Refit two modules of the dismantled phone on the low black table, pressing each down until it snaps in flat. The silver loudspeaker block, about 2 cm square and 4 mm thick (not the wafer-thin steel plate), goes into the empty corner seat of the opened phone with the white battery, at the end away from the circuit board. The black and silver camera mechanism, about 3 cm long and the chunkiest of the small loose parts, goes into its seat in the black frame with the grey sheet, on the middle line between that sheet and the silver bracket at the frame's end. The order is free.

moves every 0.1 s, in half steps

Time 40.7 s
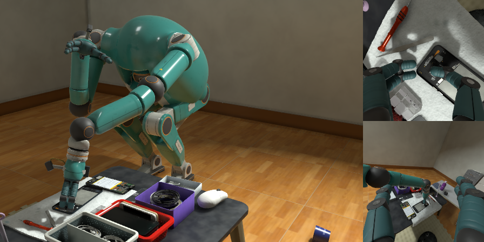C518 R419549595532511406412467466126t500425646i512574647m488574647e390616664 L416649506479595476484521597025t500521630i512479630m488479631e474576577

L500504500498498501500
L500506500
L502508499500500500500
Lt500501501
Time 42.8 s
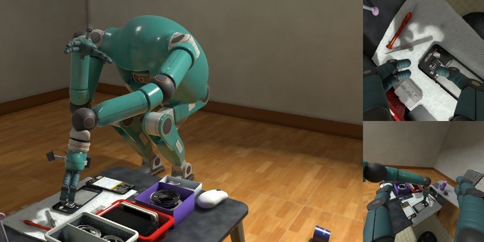C518 R419549595532511406412467466126t500425646i512574647m488574647e390616664 L417641508479594474483523596050t500534634i512467635m488466635e482575574

L513458521486500509500i500493505m500494505e588506486
L517460526479500513500
L516462529476500516500
L514464531474502517500
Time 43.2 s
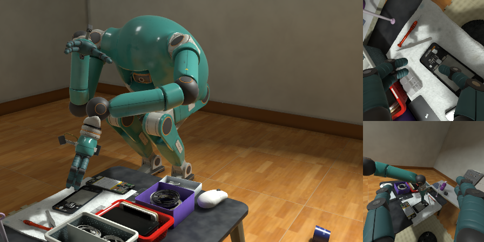C518 R419549595532511406412467466126t500425646i512574647m488574647e390616664 L420632513470586459480536591058t500538638i512462638m488463639e503576571

L514464531474502517500t500500499
L514464529474502517500t500501500
L513466527476502516500
L512472523479500513500
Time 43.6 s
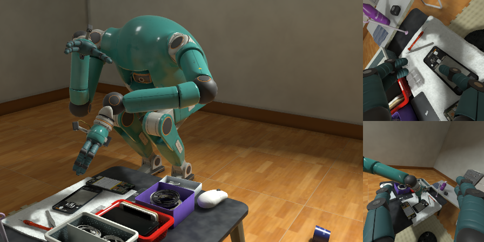C518 R419549595532511406412467466126t500425646i512574647m488574647e390616664 L424624519459572444475550583059t500539637i512462638m488463639e518575573

L511476520482500510500
L507482515488500508500
L503488509492500507500
L502494506
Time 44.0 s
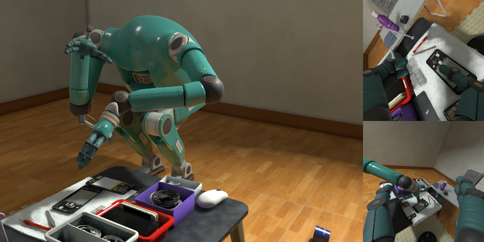C518 R419549595532511406412467466126t500425646i512574647m488574647e390616664 L425620521455564438472556578059t500539638i512462638m488463639e524576574

hold
hold
hold
hold
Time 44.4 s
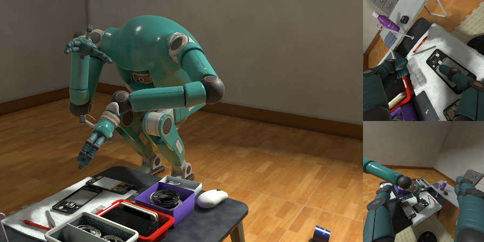C518 R419549595532511406412467466126t500425646i512574647m488574647e390616664 L425620522455564438472556578059t500539638i512462638m488463639e524576574

hold
hold
hold
hold
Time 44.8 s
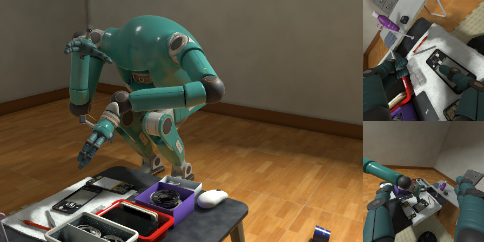C518 R419549595532511406412467466126t500425646i512574647m488574647e390616664 L425620522455564438472556578059t500539638i512462638m488463639e524576574

done
